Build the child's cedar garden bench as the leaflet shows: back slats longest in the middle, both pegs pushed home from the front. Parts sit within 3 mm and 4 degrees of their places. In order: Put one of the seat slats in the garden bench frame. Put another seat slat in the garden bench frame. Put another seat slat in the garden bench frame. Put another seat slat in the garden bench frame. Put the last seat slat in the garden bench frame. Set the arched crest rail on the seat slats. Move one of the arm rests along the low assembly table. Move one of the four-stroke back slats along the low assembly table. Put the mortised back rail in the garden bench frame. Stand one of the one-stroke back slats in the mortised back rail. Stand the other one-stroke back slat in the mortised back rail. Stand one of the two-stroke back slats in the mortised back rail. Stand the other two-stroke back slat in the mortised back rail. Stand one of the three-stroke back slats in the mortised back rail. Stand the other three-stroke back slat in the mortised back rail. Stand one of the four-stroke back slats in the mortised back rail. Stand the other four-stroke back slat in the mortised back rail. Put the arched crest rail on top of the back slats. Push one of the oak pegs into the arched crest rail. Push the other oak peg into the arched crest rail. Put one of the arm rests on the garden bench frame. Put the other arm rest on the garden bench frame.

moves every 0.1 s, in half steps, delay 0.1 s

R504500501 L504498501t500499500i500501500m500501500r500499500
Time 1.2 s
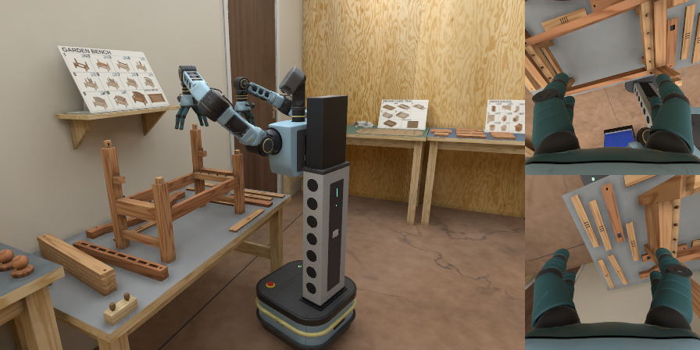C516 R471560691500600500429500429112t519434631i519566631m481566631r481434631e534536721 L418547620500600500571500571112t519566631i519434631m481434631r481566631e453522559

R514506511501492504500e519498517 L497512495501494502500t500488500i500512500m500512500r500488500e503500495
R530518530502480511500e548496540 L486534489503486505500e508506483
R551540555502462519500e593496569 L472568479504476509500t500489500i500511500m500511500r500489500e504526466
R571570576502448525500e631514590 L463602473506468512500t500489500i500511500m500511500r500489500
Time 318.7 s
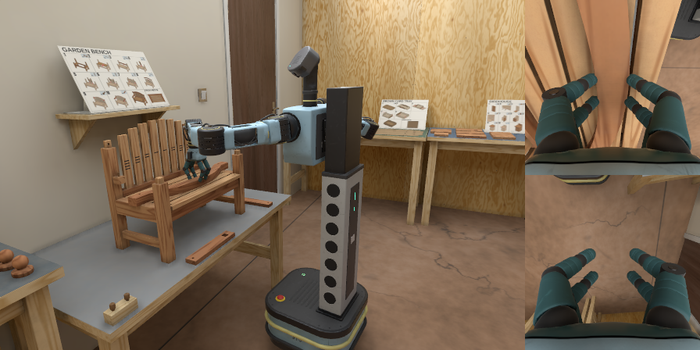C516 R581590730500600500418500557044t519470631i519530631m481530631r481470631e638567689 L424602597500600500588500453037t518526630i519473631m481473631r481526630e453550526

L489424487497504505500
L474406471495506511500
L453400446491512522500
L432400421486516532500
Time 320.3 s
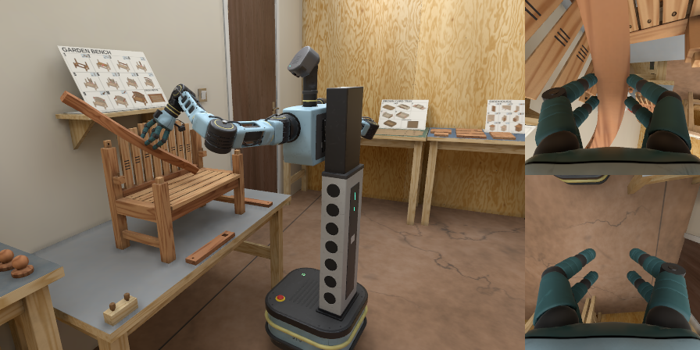C516 R581590730500600500418500557044t519470631i519530631m481530631r481470631e638567689 L387554563435574483553528420037t518526630i519473631m481473631r481526630e463544515

L501412549468526534500
L509412560466528531500e477484530
L515412569466528531500e473478535
L522412575464528531500e473476537
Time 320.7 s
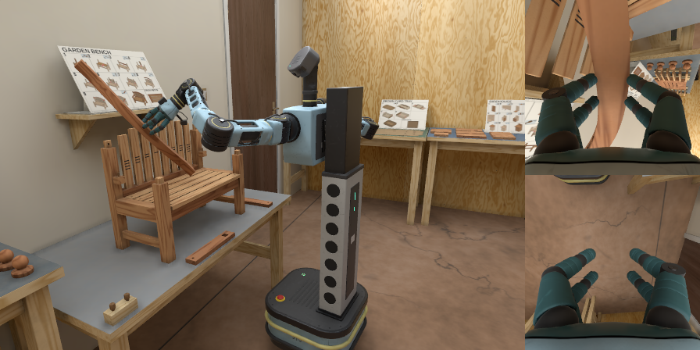C516 R581590730500600500418500557044t519470631i519530631m481530631r481470631e638567689 L386542569422560482538522410037t518526630i519473631m481473631r481526630e460543518

L526410582465528529500e469474544
L529410587465528529500e467472552
L534410594465528529500e468466556
L537410599463526528500
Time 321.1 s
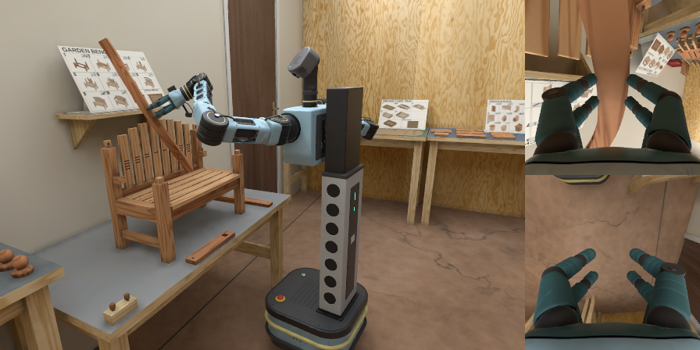C516 R581590730500600500418500557044t519470631i519530631m481530631r481470631e637567689 L390526583411542485520506402037t518526630i519473631m481473631r481526630e455539524

L540410602463526528500
L541410606463526526500
L543410608463528526500
L545412609463528526500
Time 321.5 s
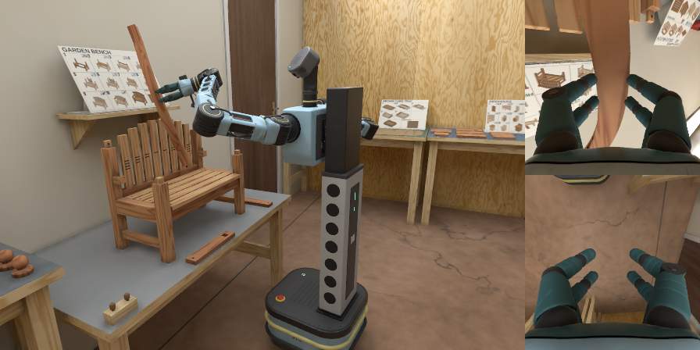C516 R581590730500600500418500557044t519470631i519530631m481530631r481470631e637567689 L395512599404527491506488401037t518526630i519473631m481473631r481526630e450533535

L541422598468524523500
L538436583473520518500e496460554
L531446569478516515500e499464547
L529452562480514514500e503466542
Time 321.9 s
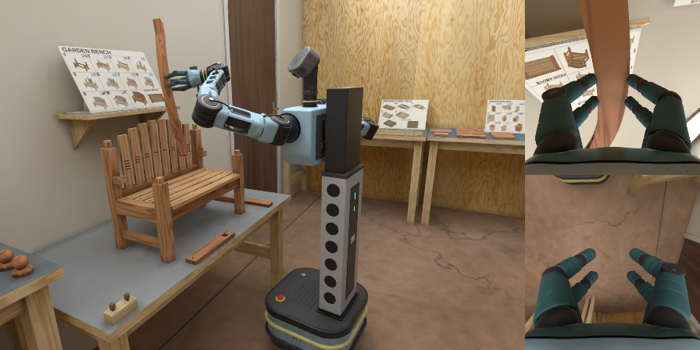C516 R581590730500600500418500557044t519470631i519530631m481530631r481470631e637567689 L401501615401515499496471405037t518526630i519473631m481473631r481526630e448526546

L527454560482514514500
L526456555483514512500
L520468539488510509500
L513480522
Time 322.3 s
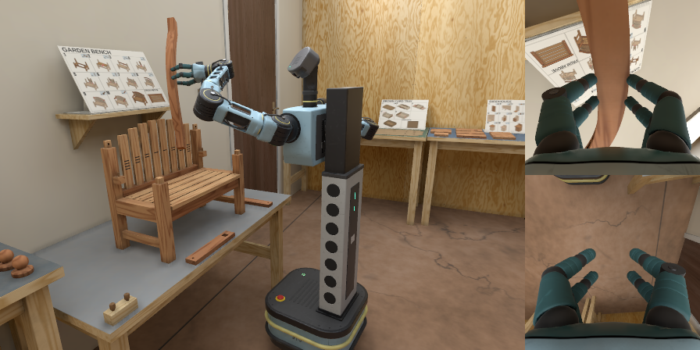C516 R581590730500600500418500557044t519470631i519530631m481530631r481470631e637568689 L405494624401509505492460409037t518526630i519473631m481473631r481526630e448521552

hold
hold
hold
hold
L500498498
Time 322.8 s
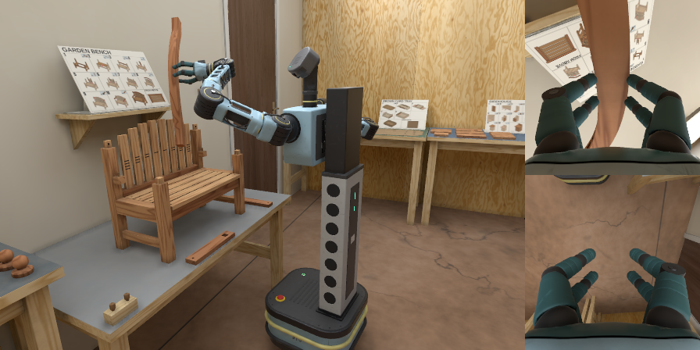C516 R581590730500600500418500557044t519470631i519530631m481530631r481470631e637568689 L406492626400507507491458410037t518526630i519473631m481473631r481526630e449520554

hold
B497506501
B491518504
B484531506
Lt500471487m500547471 B478542508
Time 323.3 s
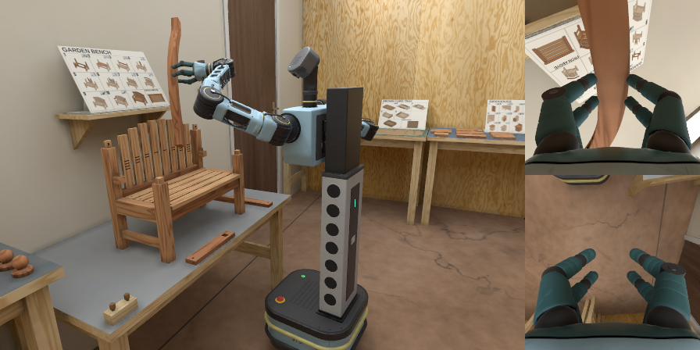C516 R580591726500600499418500557044t519470631i519530631m481530631r481470631e637568686 L405492623400507506492458410037t518526630i519473631m481473631r481526630e448520550

B474550510
B471556512
B470558512
B470557511
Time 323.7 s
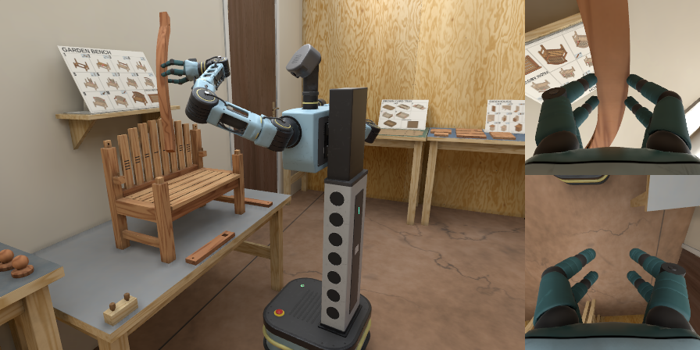C516 R573590702500600500416500554044t519470631i519530631m481530631r481470631e632568666 L402492592400507503494458409037t518526630i519473631m481473631r481526630e447520525

B473552510
B477545509
B482535508
B488523505
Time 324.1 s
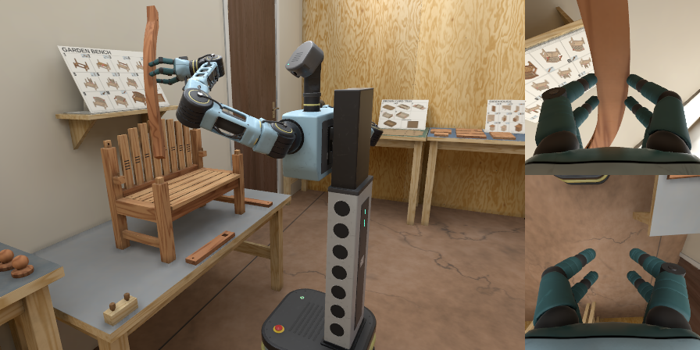C516 R568590679500600500414500552044t519470631i519530631m481530631r481470631e627568645 L399492564400507501497459409037t518526630i519473631m481473631r481526630e447520498

B495510502
L506496510500500502500
hold
hold
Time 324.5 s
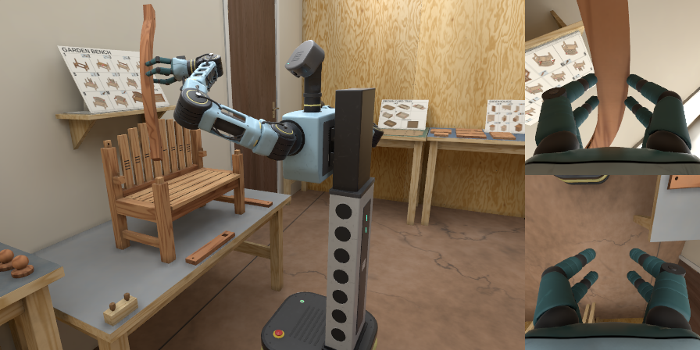C516 R567590675500600500414500551044t519470631i519530631m481530631r481470631e626568638 L399492560400507500497458409037t518526630i519473631m481473631r481526630e447520491

hold
hold
hold
hold
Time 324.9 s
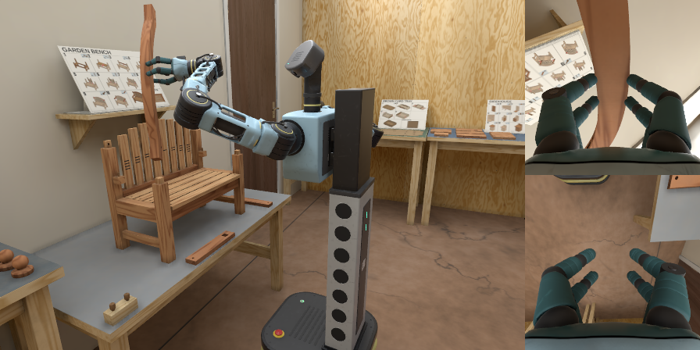C516 R567590675500600500414500551044t519470631i519530631m481530631r481470631e626568639 L399492560400507500497458409037t518526630i519473631m481473631r481526630e447520491

hold
L499496514496502501500
L495494530490504500500
L491490547484506500500
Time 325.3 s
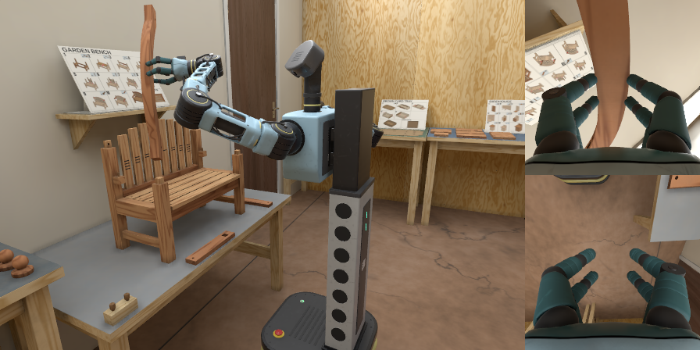C516 R567590675500600500414500551044t519470631i519530631m481530631r481470631e626568639 L399492561400507500497457410037t518526630i519473631m481473631r481526630e447520491

L490490559480508499500
L489490575471512500500
L485490589465514500500
L484492603461518501500
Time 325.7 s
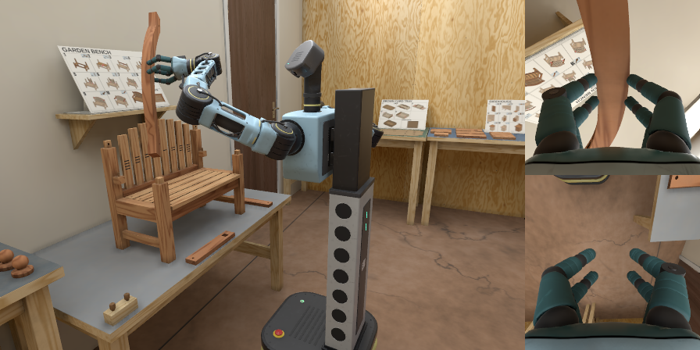C516 R567590675500600500414500551044t519470631i519530631m481530631r481470631e626568639 L397491571400508504493447416037t518526630i519473631m481473631r481526630e447518498

L483494609458520503500
L487500610456520502500
L488506604454522504500
L492514595455522506500
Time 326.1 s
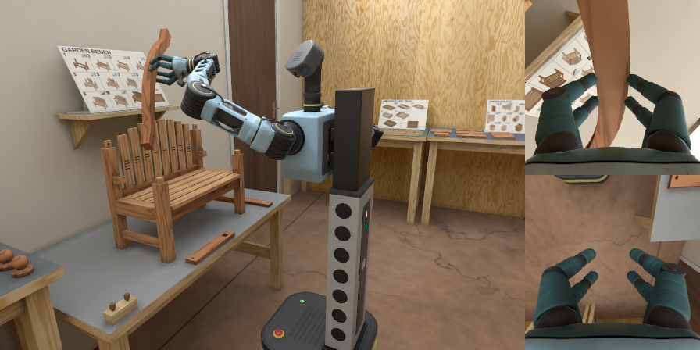C516 R567590675500600500414500551044t519470631i519530631m481530631r481470631e626568639 L394490588401509511486429431037t518526630i519473631m481473631r481526630e448515509

L494520587455524508500
L499530576457524510500e507500532
L504538564458524513500
L511552548459524517500
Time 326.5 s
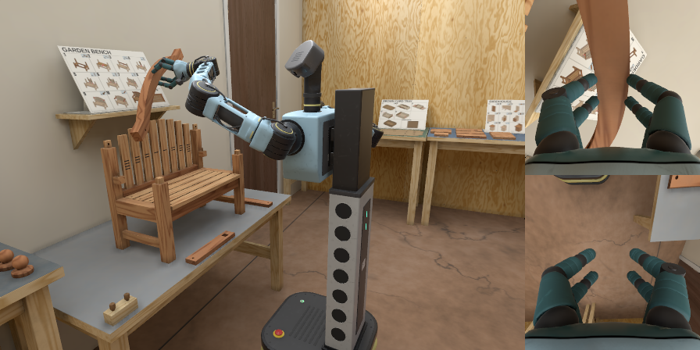C516 R567590675500600500414500551044t519470631i519530631m481530631r481470631e626568638 L393494602403509520482414452037t518526630i519473631m481473631r481526630e449515518

L515564532461526518500
L519578515461526520500
L522588503462528520500t500471488i500547471
L519596498464526522500
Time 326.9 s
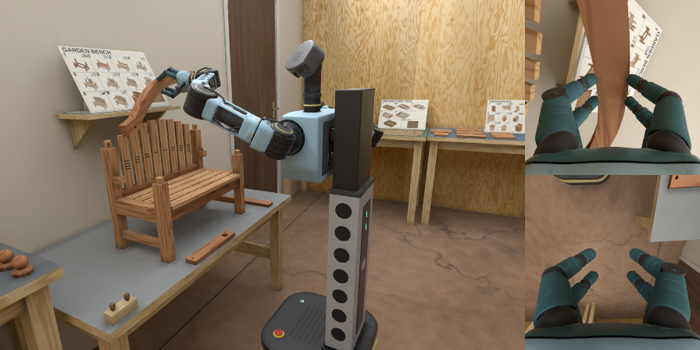C516 R567590675500600500414500551044t519470631i519530631m481530631r481470631e626568639 L395504608405506531486405473037t518526630i519473631m481473631r481526630e448517516

L513598499466526523500
L497596505469524519500
L478590513474520516500e487530478
L465570519481514512500
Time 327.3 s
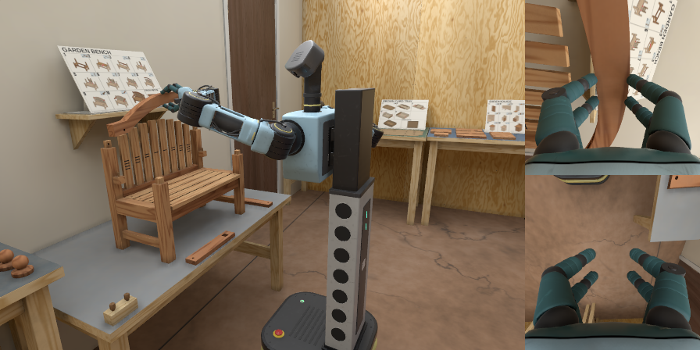C516 R567590675500600500414500551044t519470631i519530631m481530631r481470631e626568639 L397517608409501542494401491037t518526630i519473631m481473631r481526630e444522509

L461550520488510507500
L470528514
L482512506
hold
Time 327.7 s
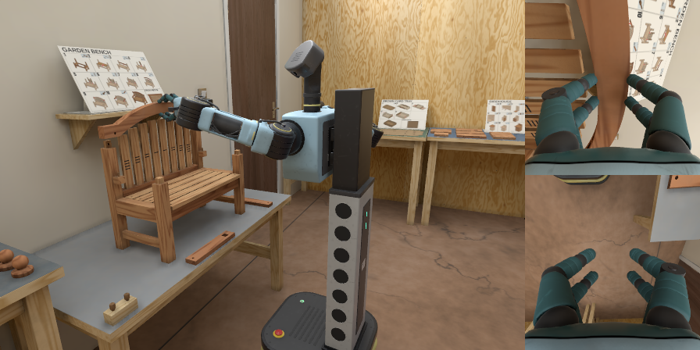C516 R567590675500600500414500551044t519470631i519530631m481530631r481470631e626568639 L391527612412501548499400500037t518526630i519473631m481473631r481526630e443525509

hold
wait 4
L501496494
hold
hold
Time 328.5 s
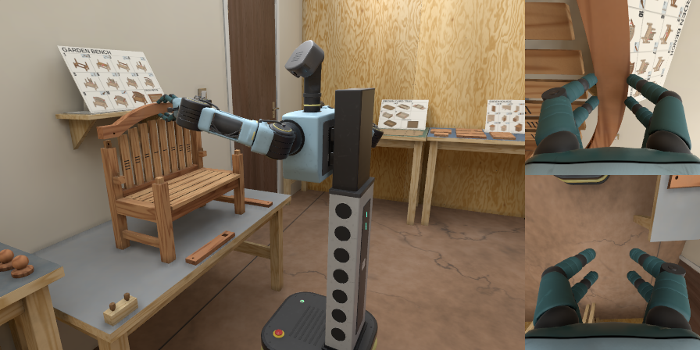C516 R567590675500600500414500551044t519470631i519530631m481530631r481470631e626568639 L390527612412501548499400500037t518526630i519473631m481473631r481526630e443526509

L501496496
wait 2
L494498501
L485498505500500502500
L475504511
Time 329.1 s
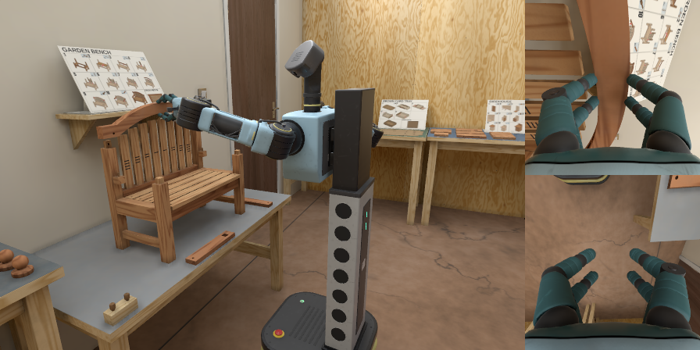C516 R567590675500600500414500551044t519470631i519530631m481530631r481470631e626568639 L390527612412501548499400500037t518526630i519473631m481473631r481526630e443526509

L472508514
L473510512
L477508509
L487504505
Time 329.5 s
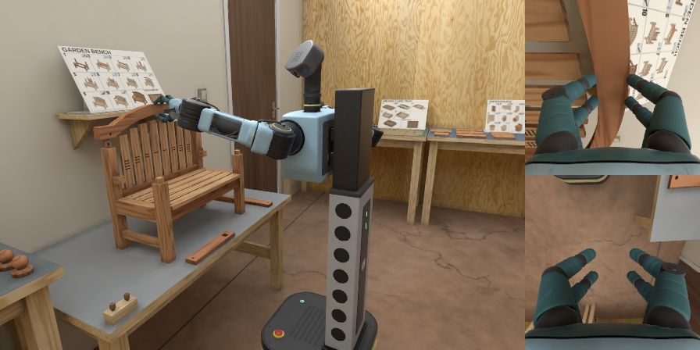C516 R567590676500600500414500551044t519470631i519530631m481530631r481470631e626568639 L385528615412501548499400500037t518526630i519473631m481473631r481526630e443527512

hold
hold
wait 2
L499500496
L499504496
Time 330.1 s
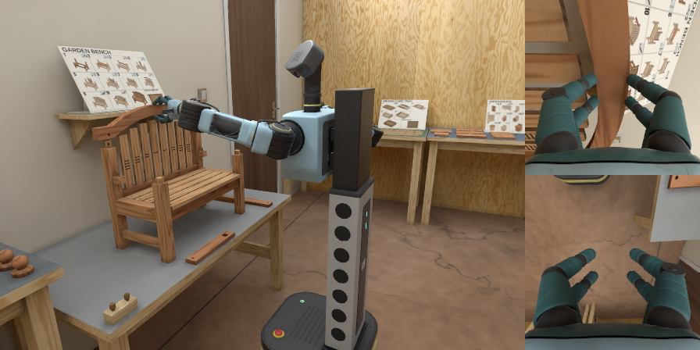C516 R567590675500600500414500551044t519470631i519530631m481530631r481470631e626568638 L384529616412501548499400500037t518526630i519473631m481473631r481526630e443528513

L499508496500498500500
L501512496
L500514498
L500514498
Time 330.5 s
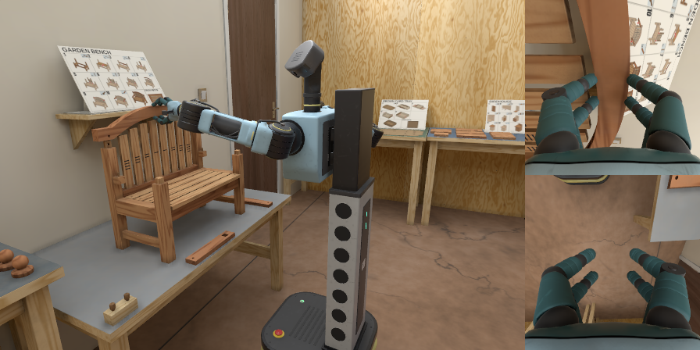C516 R567590675500600500414500551044t519470631i519530631m481530631r481470631e626568638 L383531616412501548499400501037t518526630i519473631m481473631r481526630e443528513

L501512496
L503514497
L502516499
L502518499
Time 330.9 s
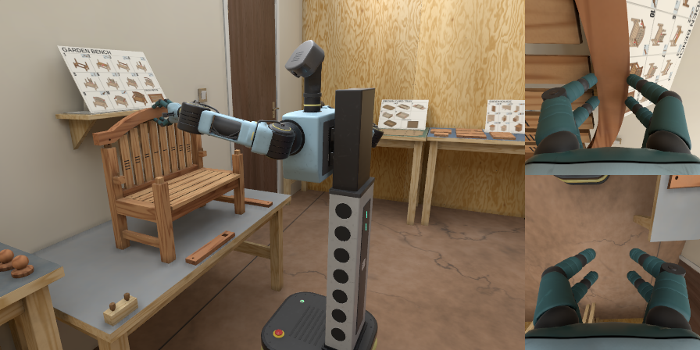C516 R567590675500600500414500551044t519470631i519530631m481530631r481470631e626568638 L383533615412501547499400500037t519526630i519473631m481473631r481526630e442529513

L500514498
L501512496
L501516496
L499520498
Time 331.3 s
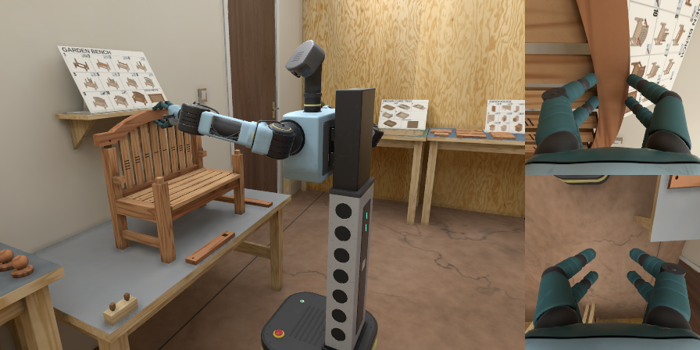C516 R567590675500600500414500551044t519470631i519530631m481530631r481470631e626568639 L384534615412500548500400500037t519526630i519473631m481473631r481526630e442530513

L498498500
hold
L498496500t500470489i500545473m500544473r500453473
hold
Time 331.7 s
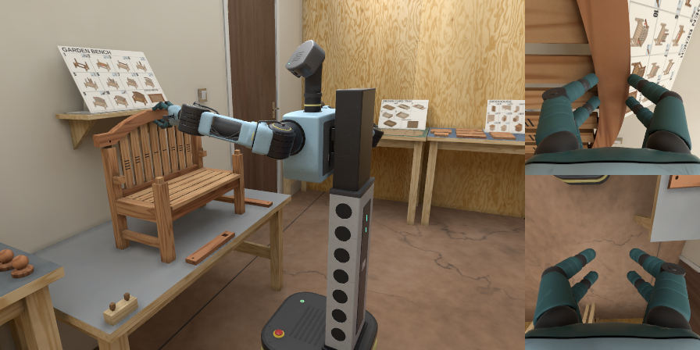C516 R567590675500600500414500551044t519470631i519530631m481530631r481470631e626568639 L384535615412500547500400500037t519527630i519474630m481474630r481527630e442531514

hold
hold
L501498496500500500500
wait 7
Lt500477492i500537482m500536482r500463482
Lt500492498i500514496m500513496r500486496
Lt500501500i500499500m500499500r500501500
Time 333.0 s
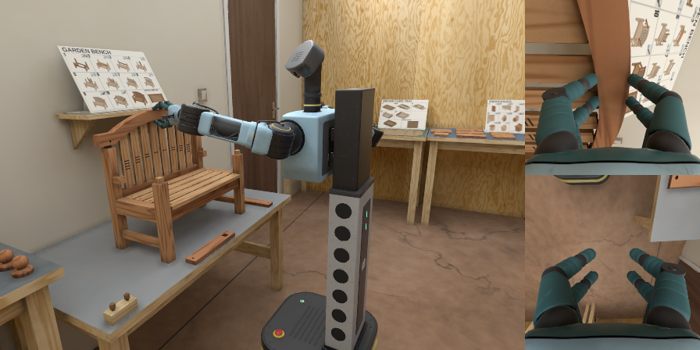C516 R567590675500600500414500551044t519470631i519530631m481530631r481470631e626568639 L383535615412501548499400500038t519527630i519473631m481474630r481527630e442530513

Lt500503500i500497500m500497500r500503500
Lt500503500r500503500
hold
Lt500501500
L503500497t500499500
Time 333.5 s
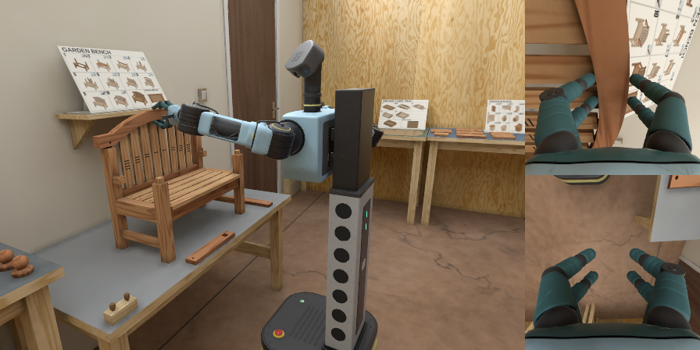C516 R567590675500600500414500551044t519470631i519530631m481530631r481470631e626568639 L383535615412501547499400500045t519530630i519470631m481471630r481531630e442530513

L505500497498500501500t500499500
L505502497
L505504497
L503508497
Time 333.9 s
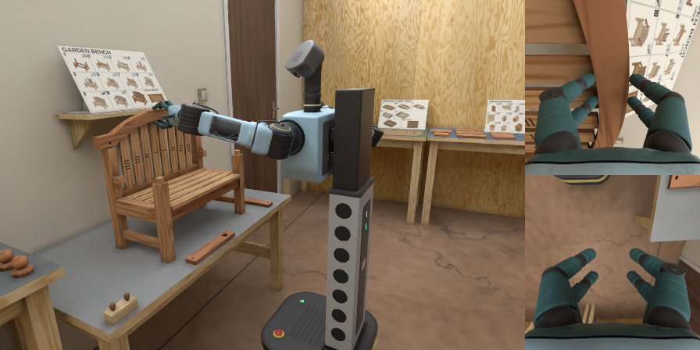C516 R567590675500600500414500551044t519470631i519530631m481530631r481470631e626568639 L384535615412501547500400500044t519530630i519470631m481470630r481531630e442530513

L503510497500500502500
L500512498
L500514498r500499500
L500516498r500497500
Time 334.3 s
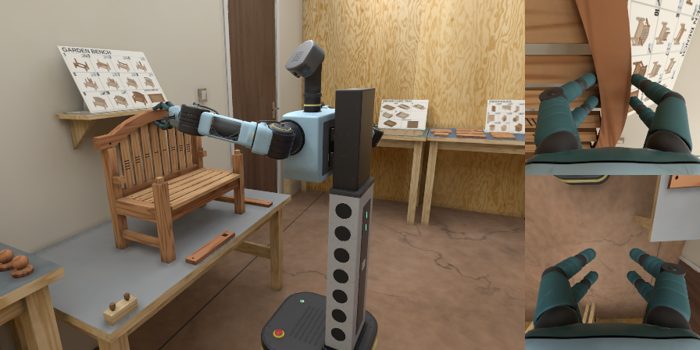C516 R567590675500600500414500551044t519470631i519530631m481530631r481470631e626568639 L384536615412500547501400501045t519531630i519470631m481471630r481533630e442531513

L500516498
L499516498r500494500
L499500498500500500500t500494499r500493499
Lt500496500i500504500m500504500r500494499
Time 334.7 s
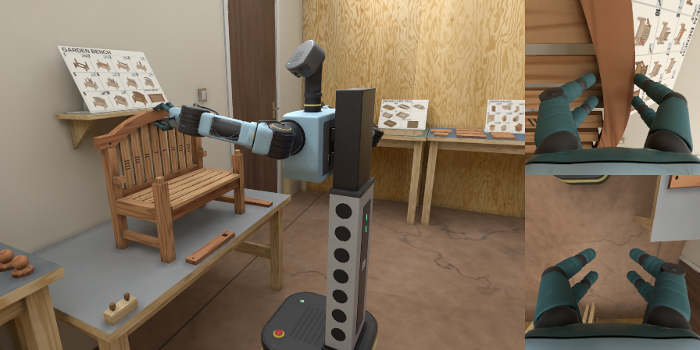C516 R567590675500600500414500551044t519470631i519530631m481530631r481470631e626568639 L384537615412499547501400501049t519535630i519470631m481471630r481536631e442532513

Lt500492499i500511498m500511498r500487498
Lt500488499i500517496m500517496r500482497
Lr500482497
hold
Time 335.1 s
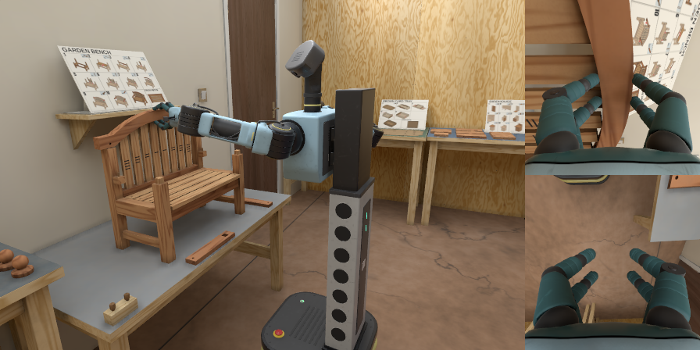C516 R567590675500600500414500551044t519470631i519530631m481530631r481470631e626568639 L384536615412499547501400501040t519532630i519476630m481478630r481533631e442531513

L500502498499500498500t500493499i500507498m500506499r500488498
L501500496500500498500t500496499i500504499m500502500r500492499
L501498496504500499500t500497500i500501500m500499501r500495500
L501496494506500499500t500499500i500500501m500498500r500497500
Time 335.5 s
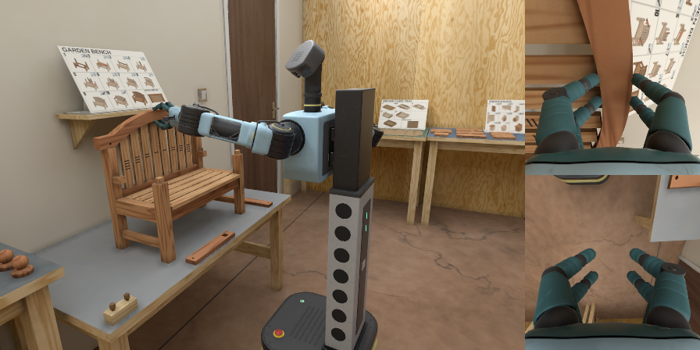C516 R567590675500600500414500551044t519470631i519530631m481530631r481470631e626568639 L384536615412499547501400501041t519532630i519475630m481477630r481533631e442531513

L500494492508500500500i500499500m500498500r500498500
Lt499500500i500499500m500498500r500499500
L499496494506500501500i500499500r500501500
Lt500501500i500499500m500498500r500501500
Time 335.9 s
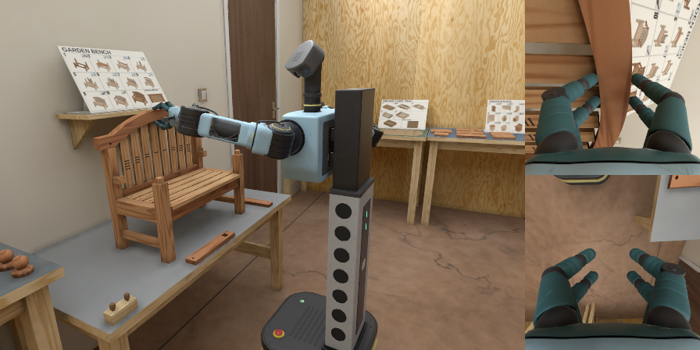C516 R567590675500600500414500551044t519470631i519530631m481530631r481470631e626568639 L384536615412498547501400497043t519532631i519473631m481473630r481533631e442532513

Li500499500
Lt500499500i500501500m500501500r500499500
Lt500500501i500495500m500496500
Lt500496500i500503500m500504500r500495500
Lt500489500i500504500r500488500
Lm500504500
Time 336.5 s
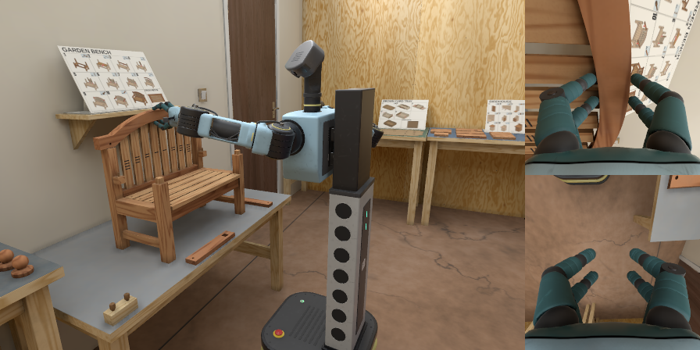C516 R567590675500600500414500551044t519470631i519530631m481530631r481470631e626568639 L384535615412497547501400496043t519530631i519471631m481472631r481531631e441532513

Lt500496499i500506499m500506499r500494499
Lt500484494i500528490m500528490r500475491
Lt500472488i500544477m500544477r500459479
Lt500467484i500548470m500548470r500452471
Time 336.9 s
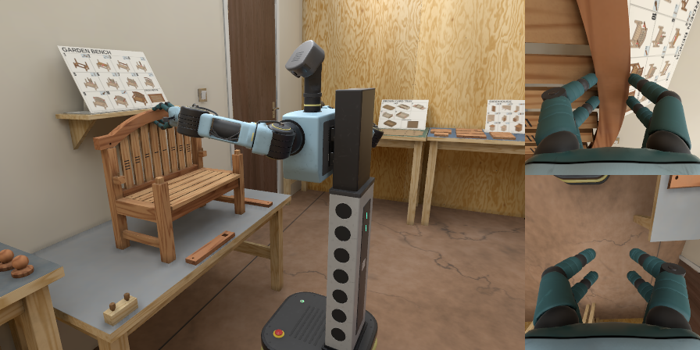C516 R567590675500600500414500551044t519470631i519530631m481530631r481470631e626568639 L384535615412497547501400496038t519528631i519473631m481474631r481528631e441532513

Li500547472m500547471
hold
Lr500453472
Lt500468486
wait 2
L501498496
L501494496
L501488496
L501484496
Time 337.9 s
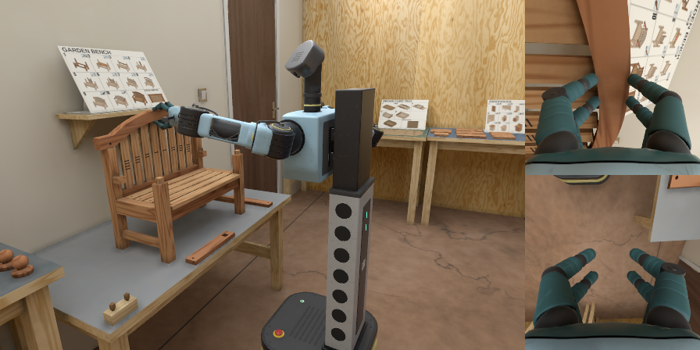C516 R567590675500600500414500551044t519470631i519530631m481530631r481470631e626568639 L384535615412497548501400496037t519527630i519474630m481474631r481527631e442532512

L503480497
L503478497
L503498497500500500500
hold
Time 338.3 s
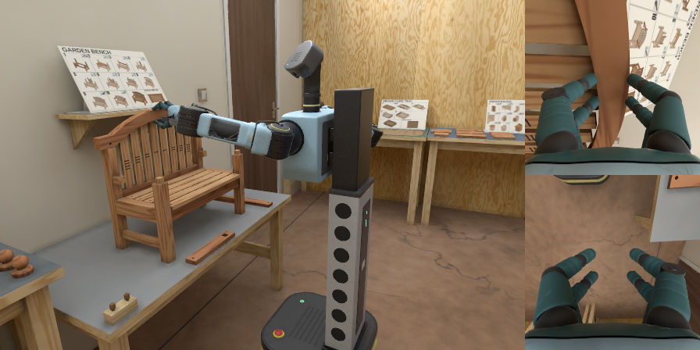C516 R566590675500600500414500551044t519470631i519530631m481530631r481470631e626568638 L384534615412498547500400496037t519526630i519473631m481473631r481526631e442531512

L505500497501500502500
hold
hold
L503498497
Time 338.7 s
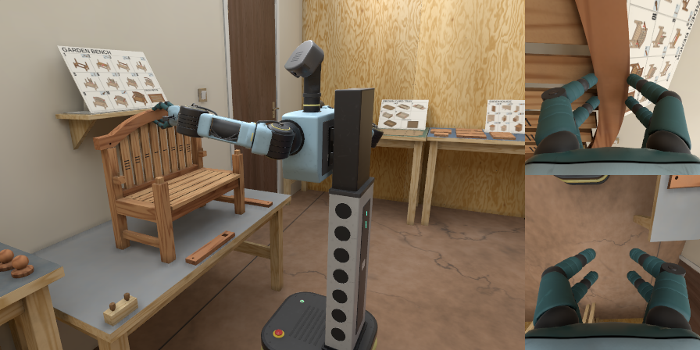C516 R567590675500600500414500551044t519470631i519530631m481530631r481470631e626568638 L384535615412498548500400496037t519526630i519473631m481474631r481526631e442532512

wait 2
Li500548471
hold
L503492497
L503488497
L503482497
L503478497
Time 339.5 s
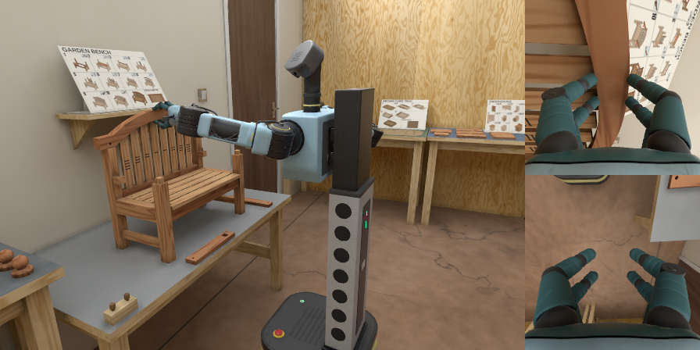C516 R566590675500600500414500551044t519470631i519530631m481530631r481470631e626568638 L384534615412498548500400496037t519526630i519473631m481473631r481526631e442532512

L503474497
L505498497
hold
hold
